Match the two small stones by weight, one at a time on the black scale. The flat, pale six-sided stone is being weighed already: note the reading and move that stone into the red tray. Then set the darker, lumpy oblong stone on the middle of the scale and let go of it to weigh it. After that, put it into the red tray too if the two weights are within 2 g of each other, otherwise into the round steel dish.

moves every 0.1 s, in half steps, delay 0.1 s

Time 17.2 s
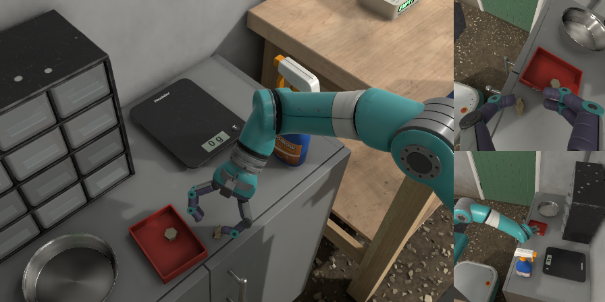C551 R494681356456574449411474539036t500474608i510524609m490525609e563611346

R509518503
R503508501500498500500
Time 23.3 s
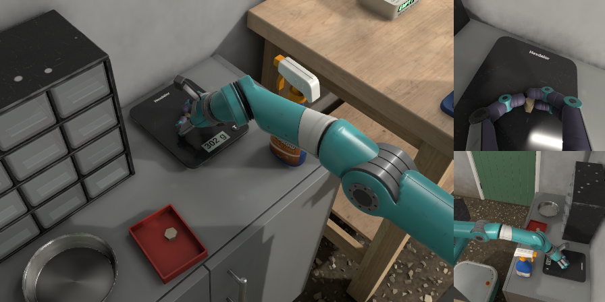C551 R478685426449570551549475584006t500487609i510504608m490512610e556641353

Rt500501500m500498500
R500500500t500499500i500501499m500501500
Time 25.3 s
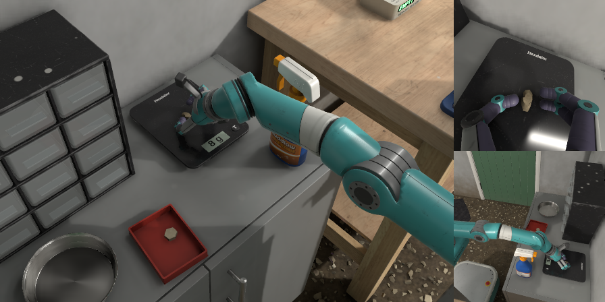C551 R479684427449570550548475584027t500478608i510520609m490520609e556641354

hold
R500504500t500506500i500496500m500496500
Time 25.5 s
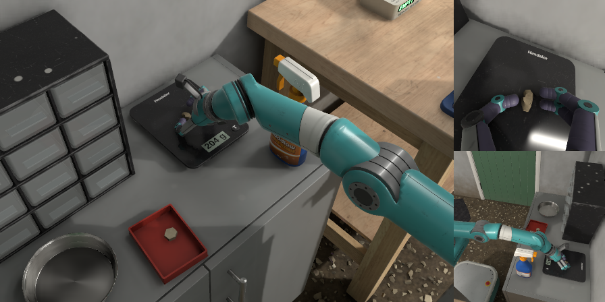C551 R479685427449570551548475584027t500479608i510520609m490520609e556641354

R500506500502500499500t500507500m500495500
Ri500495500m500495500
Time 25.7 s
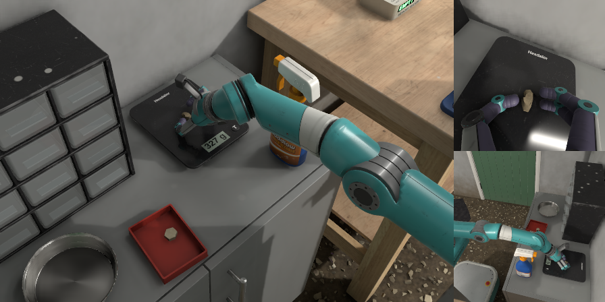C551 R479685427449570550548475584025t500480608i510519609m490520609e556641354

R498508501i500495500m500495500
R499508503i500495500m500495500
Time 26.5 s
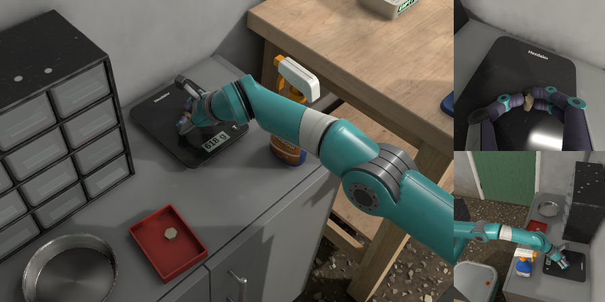C551 R479685427449569551549474584010t500485609i510508609m490511610e556642354

Rt500503499i500500499m500498499
Rt500505499i500500499m500496499
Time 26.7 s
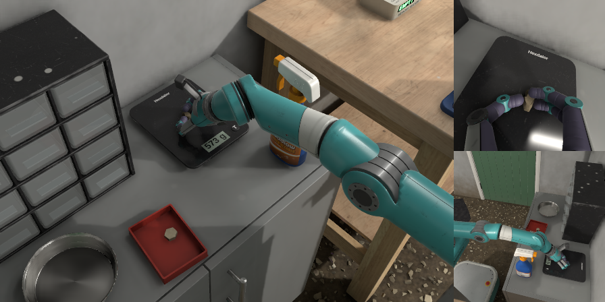C551 R479685427449569551549475584009t500485608i510505609m490511609e556642354

Rt500507498i500498498m500494498
hold
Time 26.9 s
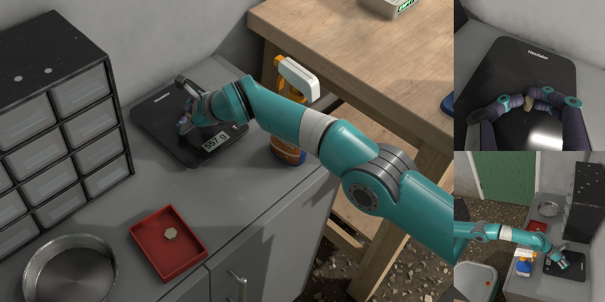C551 R479685427449569551549475584008t500486608i510505608m490511609e556642354

Rt500506497m500493497
R500502500
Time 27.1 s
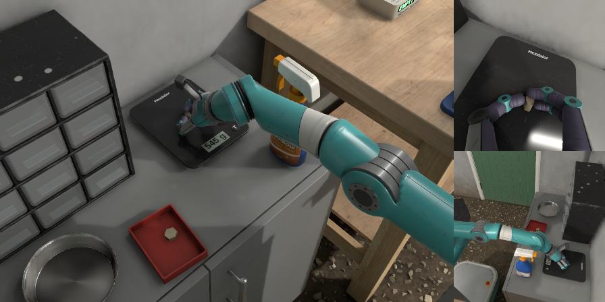C551 R479685427449569551549474584007t500487608i510503607m490512610e556642354

R499492496500498500500
R497478485499494498500
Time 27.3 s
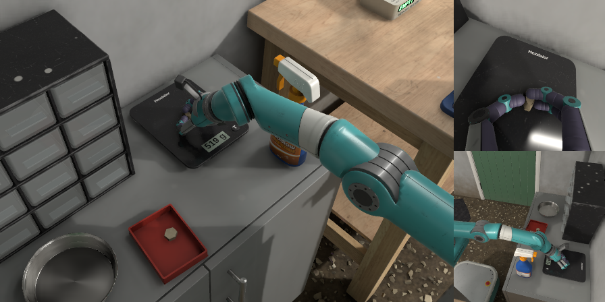C551 R479685427449570551549474584006t500487608i510503607m490512610e556641354

R492470462497486495500t500504498i500501501
R489472436494478492500t500503499i500502501m500494497
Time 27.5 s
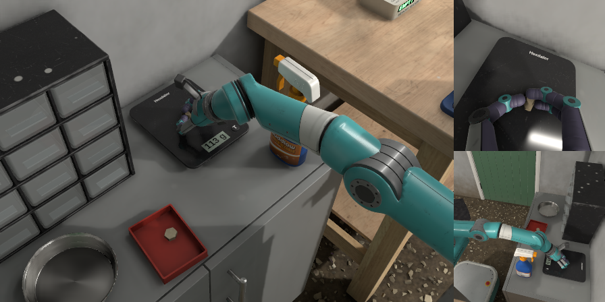C551 R478683426449570550547474584006t500487608i510503607m490512610e556638353

R484484414491472489500t500502499
R483496401491466489500
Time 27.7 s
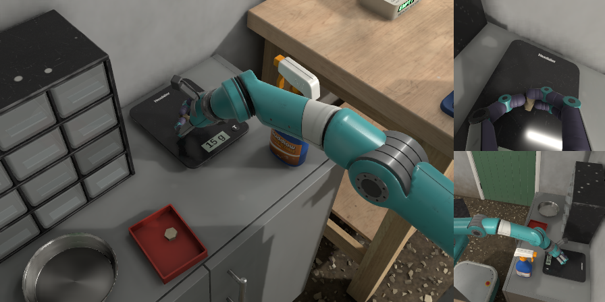C551 R477680420447572545540475588006t500487608i510503608m490512610e556631351

R482506397492462491500t500503498m500494497
R481508395494460494500t500504498i500499500m500493497
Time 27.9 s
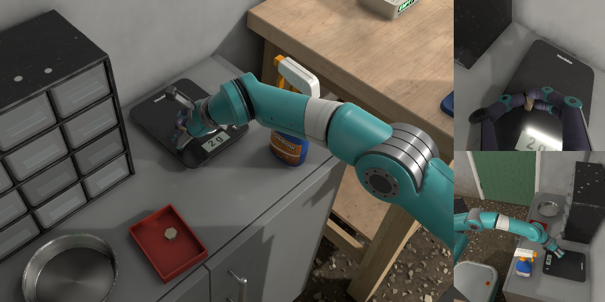C551 R476680410445575536529476593007t500487608i510504608m490512610e556624348

R481506395495460496500t500505497i500499499m500493496
R482504392497458499500
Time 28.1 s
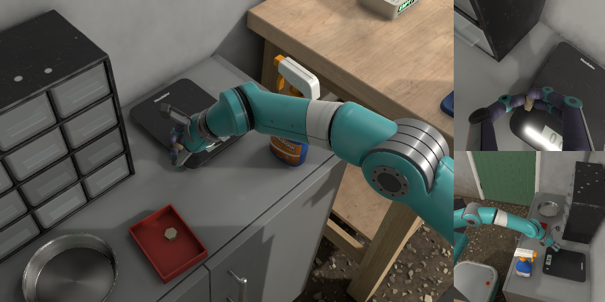C551 R474681399443577527515477596007t500487608i510504608m490512610e557619345

R482500390498458501500i500499499m500492496
R482496390501460502500
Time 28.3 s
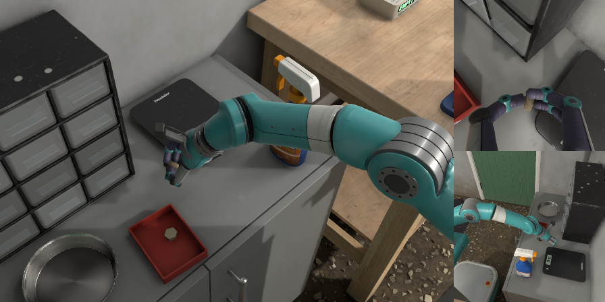C551 R472681387440578518501478598006t500487608i510503607m490512610e557615341

R482494392502464503500
R484494396503466505500
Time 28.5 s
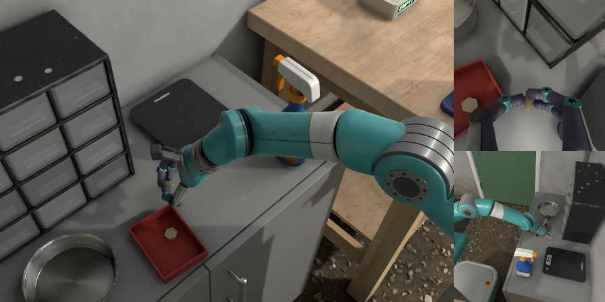C551 R470681376437577510487477597006t500487608i510503607m490512610e557611338

R485498409502472503500
R488504427501478502500
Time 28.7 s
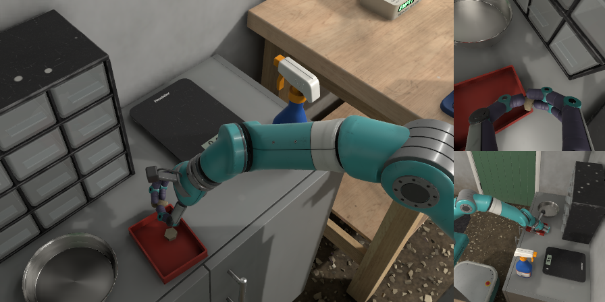C551 R469680365435576503476476594006t500487608i510503607m490512610e557608334

R488512448500484500500m500493496
R491518468500490500500t500503499i500501501m500494497
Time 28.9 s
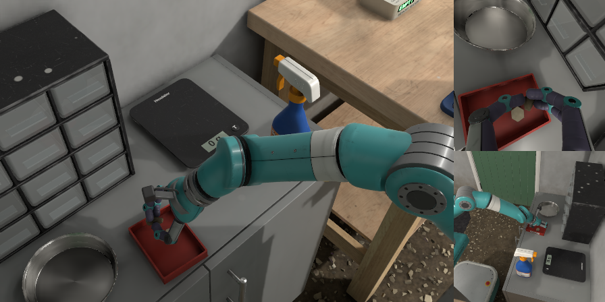C551 R467680356434576499469475592006t500487608i510503607m490512610e556607331

R496514486t500502499i500502501
R499506496
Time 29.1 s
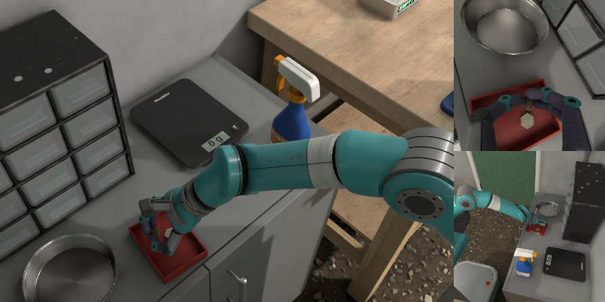C551 R466682353435576496465474590006t500487608i510503607m490512610e555607330

Rm500495497
R500500500
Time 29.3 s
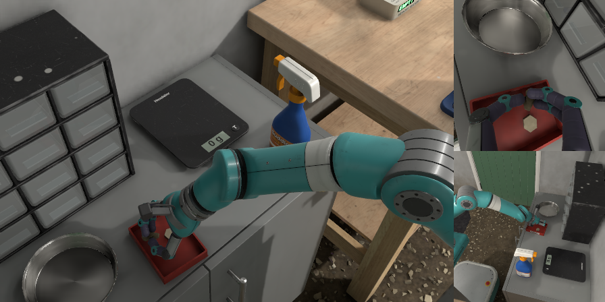C551 R466683352435576496465474590007t500487609i510504608m490511610e555608330

hold
R500506500497498499500
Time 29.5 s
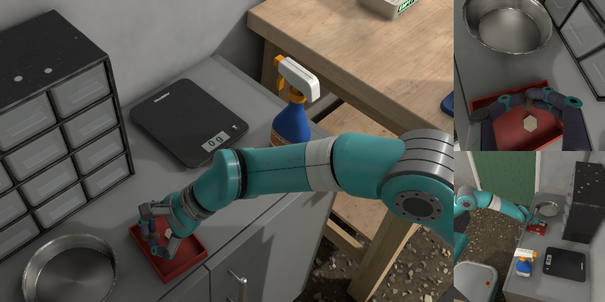C551 R466683352435576496465475590007t500487609i510505608m490511610e555608330

R500512500
R500516500
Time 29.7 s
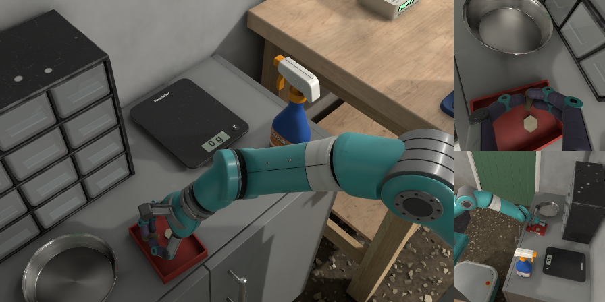C551 R466683352435576495465475590007t500486609i510505608m490511610e555608330

R500518500
R499518498
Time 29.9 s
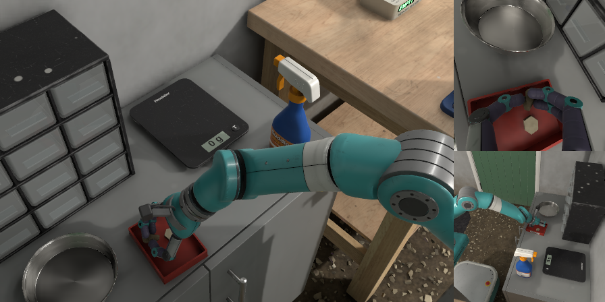C551 R466685352435576494464476590007t500486609i510505608m490511610e555609331

R500516500
R500510500
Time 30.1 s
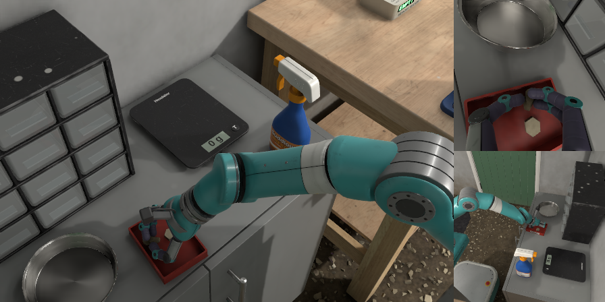C551 R466687352435576494464476590007t500486609i510505608m490511610e554610331

R500508500
hold
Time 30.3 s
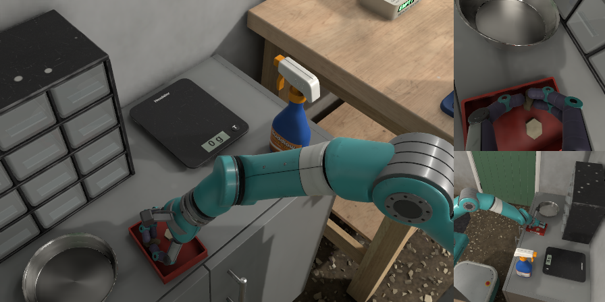C551 R466688352435576494464476590007t500486609i510505608m490511610e554610331

hold
hold
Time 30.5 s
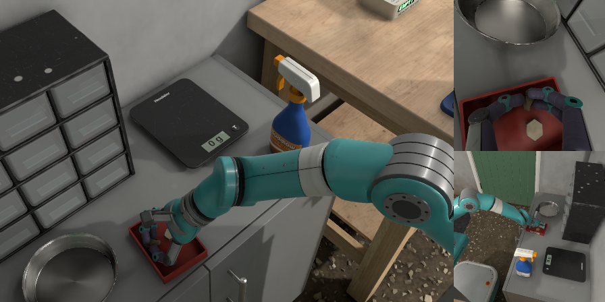C551 R466689352435576494464476590007t500486609i510505608m490511610e553611331

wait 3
Rt500502499m500497498
R500498500t500501500m500499500
R500494500t500499500i500501500m500501500
R500490500t500497500i500503500m500503500
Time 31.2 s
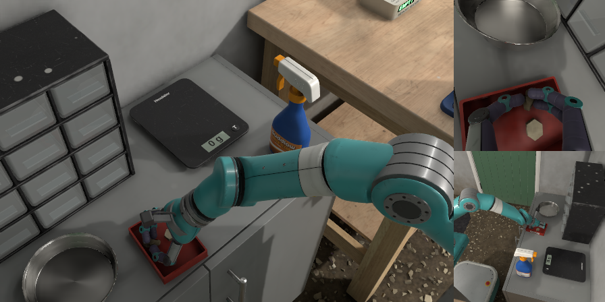C551 R466689352435576494464476590007t500486609i510505608m490511610e553611331

R500480500t500495500i500504500m500504500
R502468499t500491500i500514501m500510500
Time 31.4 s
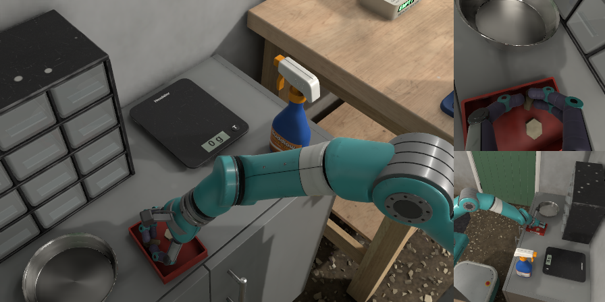C551 R466688352435576494464476590009t500486609i510506608m490512610e554610331

R507452500t500485500i500517501m500516499
R513440501t500486500i500521502m500516500
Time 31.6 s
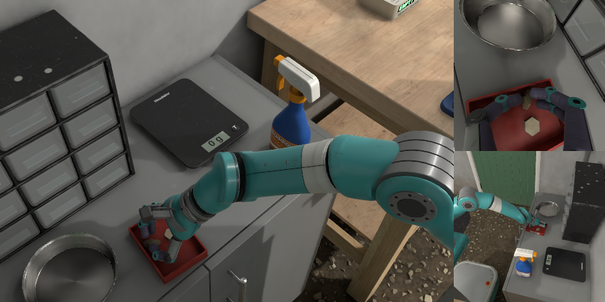C551 R466685352435576495464476590017t500481609i510510608m490516610e555609330

R524428503
R537426502i500510501
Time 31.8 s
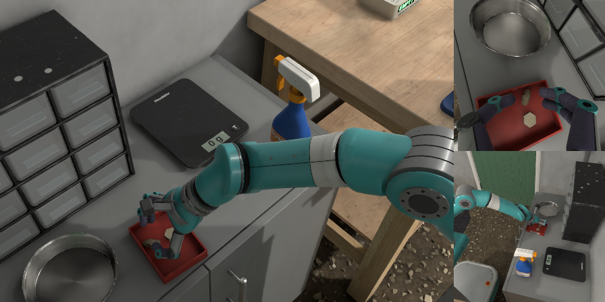C551 R468679352435576495464476590038t500472609i510522609m490526610e557605330

R550434503
R553448504
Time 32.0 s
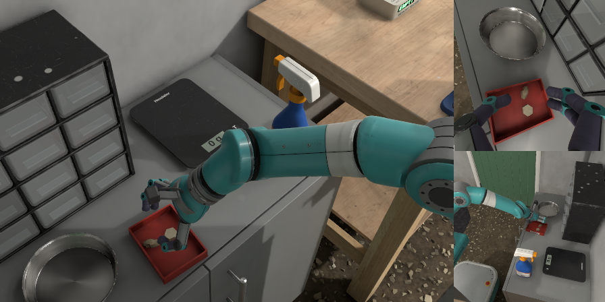C551 R471671352435576495464476590048t500468609i510529610m490531610e561600329

R544466502t500500501
R533480502
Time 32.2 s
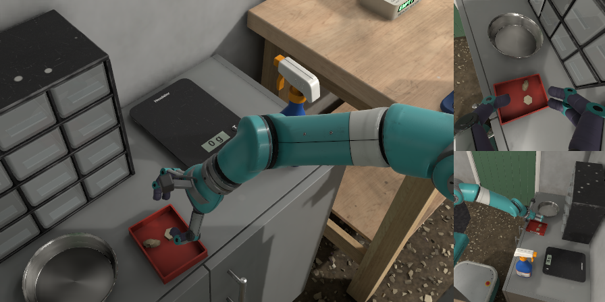C551 R477665353435575495464476590050t500467609i510531610m490531610e566595327

R520492501
hold
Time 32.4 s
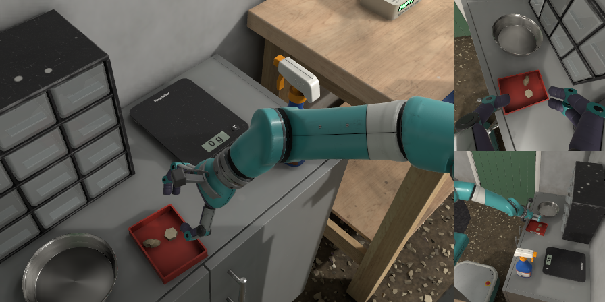C551 R480663353435575495464476590050t500467609i510531610m490532610e569593327

R500500500
hold
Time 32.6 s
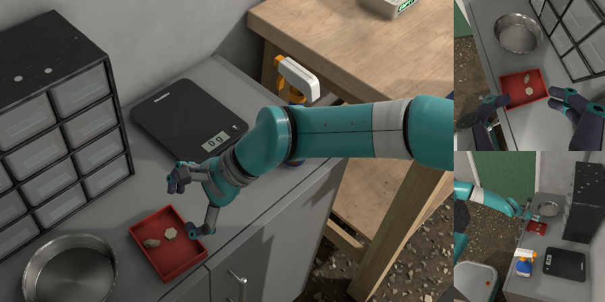C551 R482663353435576495464476590050t500467610i510531610m490532610e570592327

hold
hold
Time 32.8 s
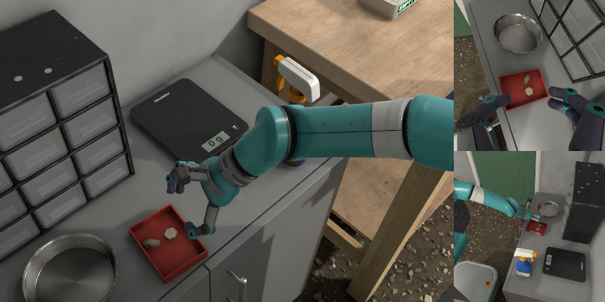C551 R481662353435576494464476590050t500467610i510531610m490532610e570592327

hold
hold
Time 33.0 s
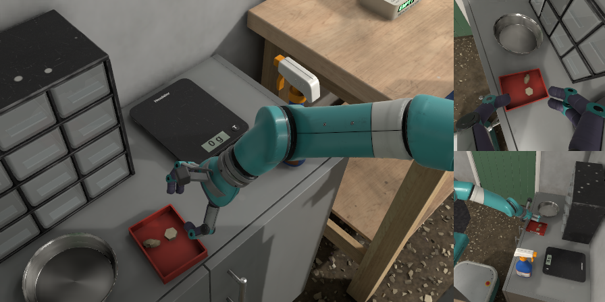C551 R481662353435576494464476590050t500467610i510531610m490532610e570592327

hold
hold
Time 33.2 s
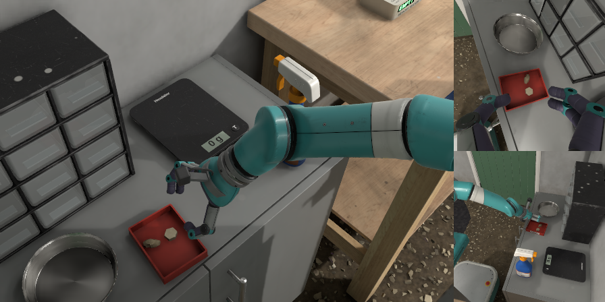C551 R481663353435576494464476590050t500467610i510531610m490532610e570592327

hold
hold
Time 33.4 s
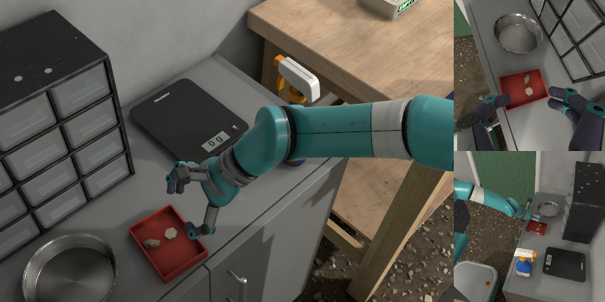C551 R481663353435576494464476590050t500467610i510531610m490532610e570592327

done
